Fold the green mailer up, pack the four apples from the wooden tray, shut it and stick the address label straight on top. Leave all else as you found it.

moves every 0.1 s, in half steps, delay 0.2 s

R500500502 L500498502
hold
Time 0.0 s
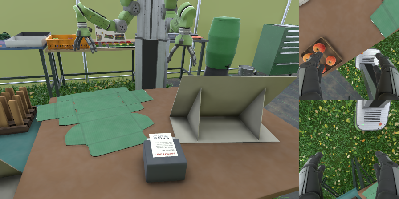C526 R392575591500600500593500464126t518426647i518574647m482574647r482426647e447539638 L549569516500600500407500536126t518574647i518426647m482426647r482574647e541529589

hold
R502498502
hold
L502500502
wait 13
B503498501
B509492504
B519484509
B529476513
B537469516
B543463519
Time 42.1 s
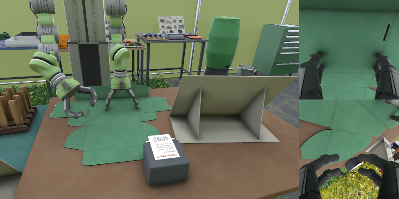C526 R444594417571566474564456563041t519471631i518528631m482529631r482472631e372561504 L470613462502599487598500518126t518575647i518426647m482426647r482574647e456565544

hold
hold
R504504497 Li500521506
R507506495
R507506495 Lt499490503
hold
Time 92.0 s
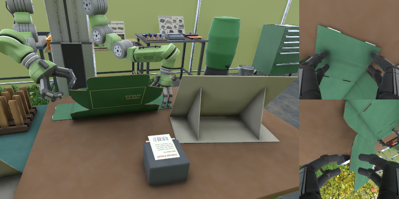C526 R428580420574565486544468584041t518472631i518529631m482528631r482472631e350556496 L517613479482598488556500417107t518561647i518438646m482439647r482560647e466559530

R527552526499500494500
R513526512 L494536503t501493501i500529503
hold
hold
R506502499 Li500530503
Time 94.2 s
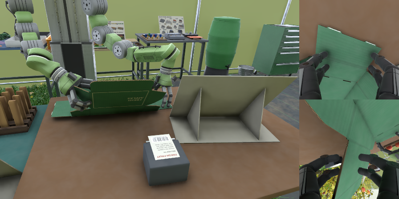C526 R448587424578562488533475591041t518472631i518529631m482528631r482470631e358555496 L517613479482598489555501417107t519561646i518438647m482439647r482560647e467558530

R451480584454444514500r500502499 Lt501491502i500532502
R448490590460446513500
R456502593474458511500 Li500532502
R466510594489470511500
R478522592496478514500
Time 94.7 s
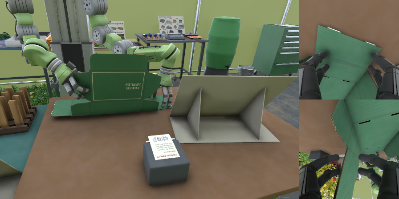C526 R435583445574567498494511599041t518472631i518529631m482528631r482472630e350564508 L517613479482598489555500417107t519561647i518439647m482439647r482560647e467558530

R487532585498480516500
R497540574497480520500 Lt501490502
R500544564497482522500
R501542553499486520500r500499501
R502540545502488516500t500501500 Lt500489501i500532501
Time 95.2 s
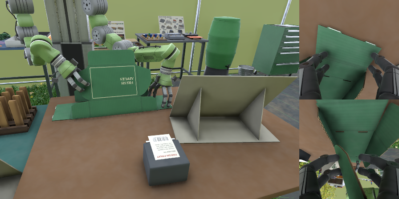C526 R431591466563577506475513596042t518471631i518529631m482528631r482473630e347569519 L517612479482598489555500417107t519562647i518439647m482439647r482560647e467559530

R506534533502490512500
R505526521503494510500t500503500i500496499m500496499r500504499
R505516511t500503500i500494498m500494498r500506498
R506508503504498502500
R507494493514498504500
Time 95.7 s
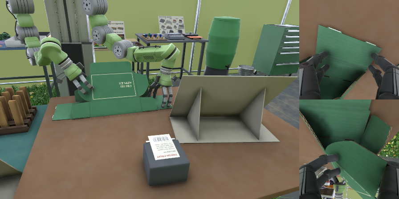C526 R430597473556583509469511594043t519469630i518528630m482527630r482473631e347570522 L517613479482598489555501417106t518562646i518439646m482439647r482560647e467558530

R510480481525498507500i500498500 Lt501488502
R514468470537500511500t500502500i500500501m500501501r500499500 Li500531502
R517462460543500513500t500501500i500502501m500502501
R518460452545500514500t500499500i500502501m500503501r500497501
R518462450545500512500
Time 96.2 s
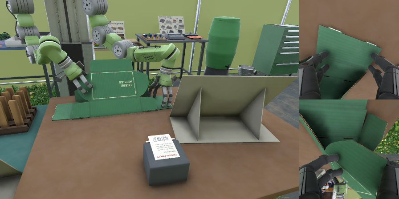C526 R430592470551582525468491594040t519470631i518526630m482523629r482477629e355559509 L517613479482598489555501417105t518561647i518440646m482439647r482560647e467559530

R516470456539500511500t500498501r500498501 Lt501488501
R513478463531500508500m500501500 Li500531502
R511488479517500506500t500501500i500496499m500498499r500502499
R507496491t500503500i500495499m500497499r500504499
Rt500503499i500495499m500496499
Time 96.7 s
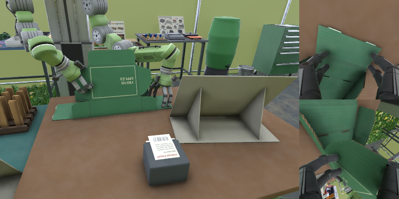C526 R433584460544573552469457585044t519469631i518528630m482526630r482474630e364540490 L517613479482598489555500417105t518560646i518439646m482439647r482560647e466559530

Ri500496499r500503499 Lt502490502
R502502498t500504499i500496500m500497500r500503500
R488498486500502500500t500501500i500499500m500500501r500500501
R469494474t500498500i500502500m500502500r500498500 L492536503495498505500
R454488464t500496501i500504500m500504500r500496500
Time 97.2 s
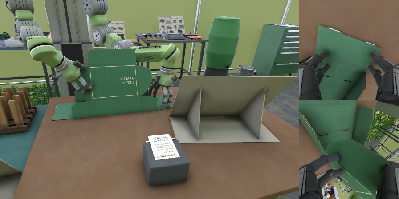C526 R433583459544573552470457585036t519472630i518524629m482521629r482479629e363539490 L517613479482598488555500417105t519560647i518439646m482439647r482560647e466559530

R446486463500502502500t500494501i500506501m500508500r500493500e473490487 Lt501490501
R435490476495510507500t500495502i500506501r500493500e463512505
R426496497490518515500t500494505i500508506m500509506r500490506
R430510527485528524500t500493510i500512513m500513513r500487513 Lt501491501
R441518551482536530500t500487514i500512514m500512515r500488515
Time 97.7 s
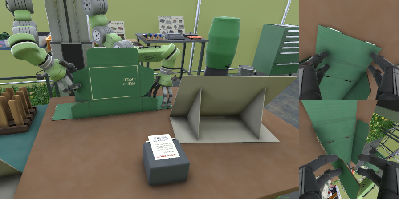C526 R418580451545576548476458588048t519466632i518530630m482529629r482471630e354541491 L517613479482598488555500417105t519560647i518439646m482439647r482560647e466558531

R449524566480540534500m500513511r500487511 Li500532502
R457532583477544537500i500507506m500508506 Li500532502
R463540598475548541500e463556630
R476554596475548539500i500504501e467558615 Le491520509
R487570583477544535500 Lt500491502
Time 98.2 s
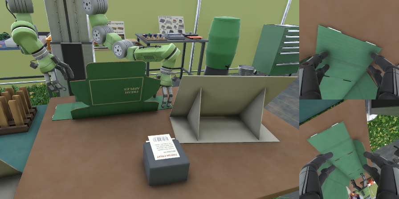C526 R402586467533593517519476595077t519453647i518545646m482547646r482453646e343555521 L517613479482598488555500416105t519560646i518439646m482439647r482560647e467558530

R496556550487528525500
R502526518
R504506501500502502500
Li500530502
hold
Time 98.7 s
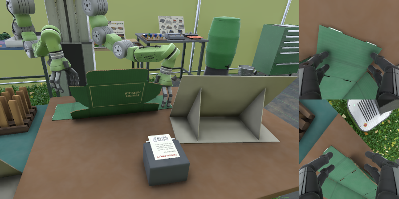C526 R398597481515599497547496588080t519452647i518548646m482548647r482452646e339562533 L517612480482598488556501417104t518561647i518440647m482439647r482560647e467558530

R506504497
R519538490499504504500 Li500529502
R535576482495508507500
R527562463495508507500 Lt501491501
R507516444
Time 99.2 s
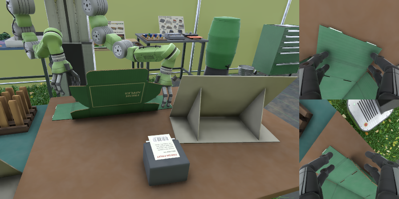C526 R401605479512599495549498587080t519452647i518548646m482548647r482452646e341565532 L517612480482598488556500417104t518561647i518440647m482439647r482560647e467558530

R504492434498508500500
R516494436500518500500 Lt501492501i500529503
R536508442500530500500 Li500528503
R553518450498542500500m500498500
R568516472498550500500
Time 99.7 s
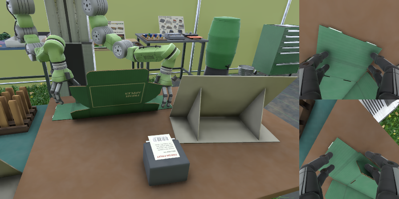C526 R406607463510599493564499577080t519452647i518548646m482549647r482452646e348563522 L517612479482598489556501417104t519560647i518440647m482439647r482560647e467558530

R577504496498556500500m500498500 Lt501493501i500528502
R573500515498554500500
R559502524498550500500 Li500528502
R549508526500538500500
R547510528500528500500m500501500 Lt500494501i500527502
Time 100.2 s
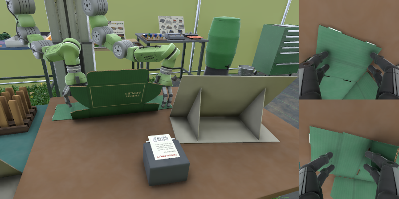C526 R422609464505599488592500540078t519452647i518547646m482546647r482452646e360558518 L517612479482598489556501417104t519560647i518440647m482439647r482560647e467558530

R542512532500520500500
R536512535500518500500
R524510533500518500500
R513506526500514500500 Lt501495502
R477498493500490500500i500502501
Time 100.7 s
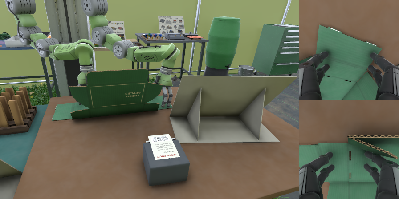C526 R430611471503599488597500524079t519452647i518547646m482547647r482452646e365557521 L517612479482598489556501417104t518560647i518440647m482439647r482560647e467558530

R434488451502464500500 Li500526502
R406484428502460498500 Lt501495501
R401484423504472497500
R403486425509508491500i500499499 Li500525502
R408488428514546488500e457500472 Lt501495501e493514509
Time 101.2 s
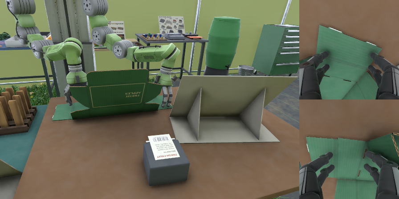C526 R413608461507599490590498543081t519452647i518549647m482547647r482452646e355559519 L517612480482598488556500417104t518561647i518440647m482439647r482560647e467558531

R425492426518570486500e468492466
R448492419518578484500e482480453 Lt500496501i500524502
R482494407518580484500e498468437 Lt500496500
R517498399518576484500e516462423
R553502404514562488500e535458418 Le493518509
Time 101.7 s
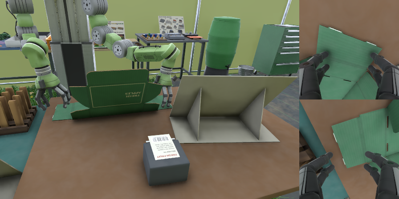C526 R397605438520598498596480479080t519452647i518548646m482547647r482452646e348555508 L517612480482598488556501417104t518561647i518441647m482439647r482560647e466558531

R577508417509546491500 Li500523502
R592518457505530495500
R591526501501518496500 Lt501497501
R544522536498508500500 Li500523503
R488508549495502505500
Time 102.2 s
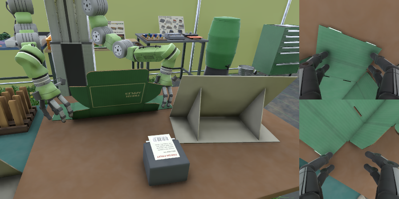C526 R414608426525597499583478449080t519452647i518548646m482547647r482452646e359545492 L517613479482598488556500417104t518560646i518439646m482439647r482560647e466558531

R464496560492492517500
R475488567489480527500 Lt501498501
R503492575486468534500i500499501
R526502580485458536500i500498501
R554502567488448529500
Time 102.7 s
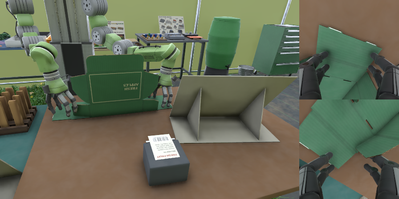C526 R409607441510599492590487459080t519452647i518548646m482547647r482452646e357552506 L517613479482598488556500417104t519561646i518440646m482439647r482560647e467558530

R577498548494442517500
R582498522499444510500 Li500522503
R576504504499450504500
R563508496500460500500 Lt500498501
R553512495500472500500i500501500m500502500
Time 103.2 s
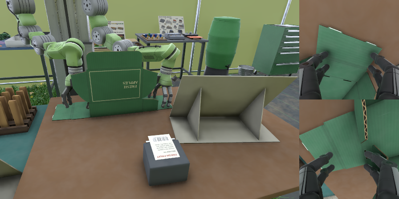C526 R425607451501599488600500505078t519452647i518547647m482546647r482452646e368550509 L517612479482598488556500417104t519560647i518440646m482439647r482560647e466558530

R545514492500478500500 Li500522503
R542516487500480500500
R532512484500482500500m500503500 Lt501499501i500521503
R522508483500486500500
R514504488498490498500
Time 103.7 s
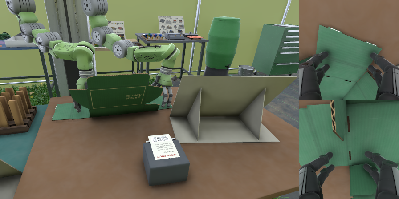C526 R436610448503599489596500527079t519452647i518547647m482547647r482452646e376546505 L517612479482598488556500417104t518560647i518440647m482439647r482560647e466558531

hold
hold
hold
Lt501500500i500520503
R502504498
R500504498
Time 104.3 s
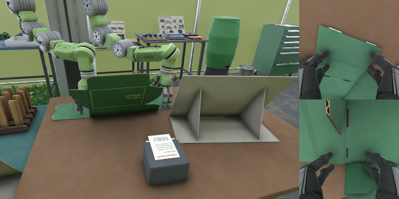C526 R437610447504599488595500530079t519452647i518547647m482548647r482452646e376545504 L517612479482598488556500417104t518560647i518440647m482439647r482560647e466558531

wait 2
Rm500500499
Lt501501500
R496498501502504502500t500504499i500497499m500496500r500505498
R479486505502512502500t500509493i500491492m500490494r500511491 Li500519504
R465474510500520500500t500511489i500489488m500487489r500513487
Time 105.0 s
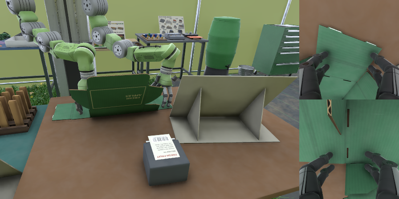C526 R436610447504599488596500529078t519453646i518547647m482549646r482453646e376546504 L517612479482598488556500417104t519560647i518440647m482439647r482560647e466558531

R458466513500522500500t500511487i500488485m500487485r500512487
R462464515500520500500t500511490i500490490m500489490r500509492 Li500519503
R472460515500516502500i500496494m500496494r500504496
R480454514500512502500i500497498m500496498r500503498e486498512 Le491516511
R488448513498506502500t500501503m500498499r500504499 Lt500501500
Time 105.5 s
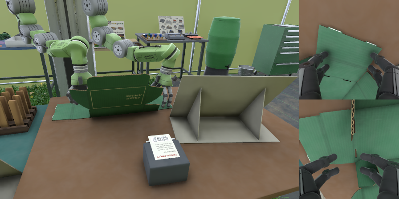C526 R427602451503599487599499514045t519469632i518531631m482531632r482470631e368548509 L517612479482598489556501417104t519560647i518440647m482439647r482560647e467557530

R494452515t500499505i500490497m500490497r500512496
R506462517498496502500t500495502i500498500m500499500r500501500 Li500518503
R520478521498488502500t500501497i500500501r500498501 Li500517502
R533500524496478501500t500502495i500498500m500498500r500500501
R538512521496476499500t500509494i500488495m500488495r500510495
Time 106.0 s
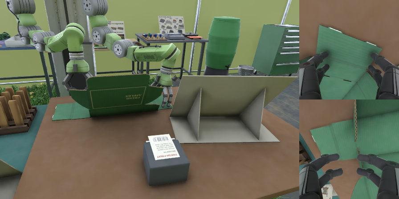C526 R425590455503599484599499513040t519469635i518525629m482525629r482477629e367546513 L517612479482598489556501417104t518561646i518440647m482439647r482560647e467557530

R525512511t500500499i500502500m500501500r500498500
R510504501500496500500t500499501m500505502 Li500516503
R504502499
hold
Rt500508503i500494503m500494503r500506503 Lt501501501
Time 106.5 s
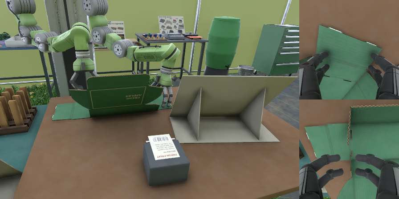C526 R430591459505598483597500525037t519472631i518526630m482525630r482475630e368548514 L517613479482598488556501417104t518561646i518440647m482439647r482560647e466557530

Rt500514502i500494503m500494503r500506503 Li500516503
Rt500513502i500494503m500494503r500506503
Ri500494503m500494503r500506503 Li500515503
Rt500502501i500494503m500494503r500506503 Lt501502500
Ri500494502m500494502r500506502
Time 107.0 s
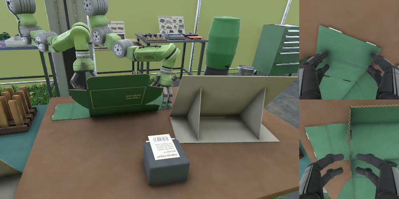C526 R430591459505598483597500525021t519485633i518522633m482522634r482479633e368548514 L517612479482598488556500417104t518560647i518440647m482439647r482560647e466557531

Rt500499502i500495503m500496503r500504503
Rt500499502i500498503m500499503r500501503
Rt500499502i500500503m500501503r500499503
Rt500499502i500502503m500503503r500498503
Rt500499502i500503503m500503503r500497503 Li500514503
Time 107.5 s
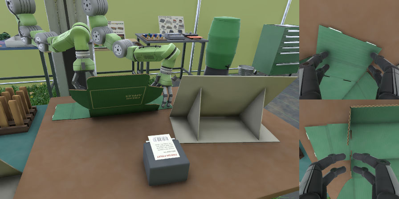C526 R430591459505598483597500525017t519484637i518517640m482518640r482483640e368548514 L517612479482598488556500417104t518561647i518440647m482439647r482560647e466557531

Rt500499502i500504503m500503503r500497503
Rt500499502i500504503m500504503r500497503
R507510493504500502500t500498503i500502502m500502502 Lt501503499
R515530476516500504500t500495505i500502502m500502502r500498502
R520546468520500505500t500494505i500502502m500502502r500498502 Li500513503
R515546476514500504500t500494504i500502502m500503502r500498502
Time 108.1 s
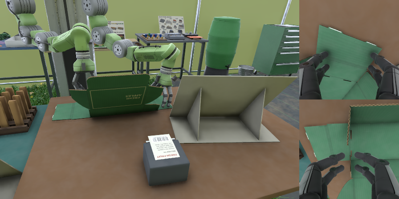C526 R431594457503599487597500525023t519482641i518521643m482522644r482479643e371546511 L517612480482598488556501417105t519561646i518440647m482439647r482560647e467557530

R507538491t500494504i500503502m500503502r500497502
R502520498t500496502
Ri500503501r500497501
Ri500502501r500498501
Li500513503
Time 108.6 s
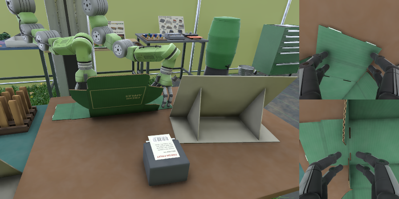C526 R433601454502600493597500525035t519474646i518525646m482526647r482475646e373545507 L517613479482598489556501417105t519560646i518440647m482439647r482560647e467557530

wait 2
Rm500496501r500504501 Lt500504501
Rm500491498r500509498
Rr500509498
Rm500491497r500509497 Li500512503
Rm500491497r500509497 Lt501504499
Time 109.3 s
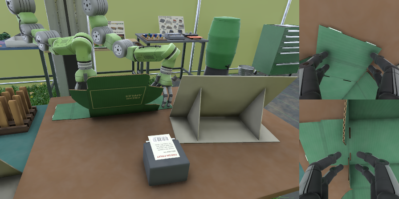C526 R433601454502600493597500525037t519474646i518526647m482518645r482481645e373545507 L517612479482598488556500417104t518561647i518440647m482439647r482560647e466557531

Rm500492498r500508498
Rm500493498r500507498
Rm500493498r500507498
Rm500493498r500507498
Rm500494498r500507498 Li500511503
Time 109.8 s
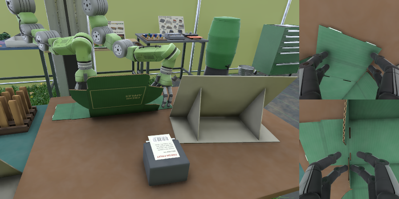C526 R433601454502600493597500525037t519474646i518526647m482509642r482491643e373545507 L517612479482598488556500417105t518561647i518440647m482439647r482560647e466557531

Rm500493498r500507498
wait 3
R502504500
R501508504502500500500
R501510508504500501500
R498514512506500503500
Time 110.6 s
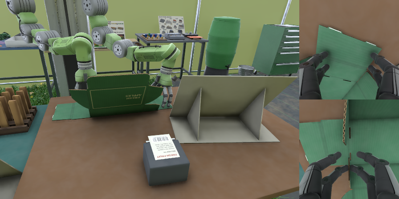C526 R433601455502600493597500525037t519474646i518526647m482507643r482492643e373545508 L517612479482598488556500417105t519561647i518440647m482439647r482560647e466557530

R498516514506498503500 Lt500504499
R498518514508500503500 Li500510502
R500518512510500503500
R501518510510500503500
R501516508510500501500 Lt501502500
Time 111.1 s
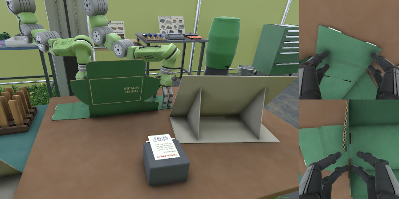C526 R432605459500600499597500525037t519474646i518526647m482507643r482492643e373545508 L517613479482598489556501417106t518562646i518440646m482439647r482560647e467557530

R499514506508500501500
R499514506506500503500 Li500510503
Lt500501500
R504504501502500500500
hold
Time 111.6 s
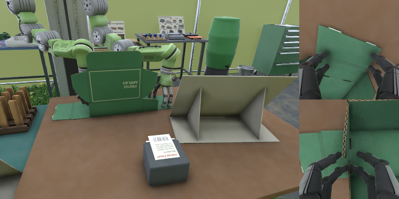C526 R431608461499600505597500525037t519474646i518526647m482507643r482492643e373545507 L517613479482598488556501417106t518562646i518439646m482439647r482560647e467557530

R502502498 Lt500501501
hold
hold
hold
Rt500506502i500496501
Rt500511499i500491498
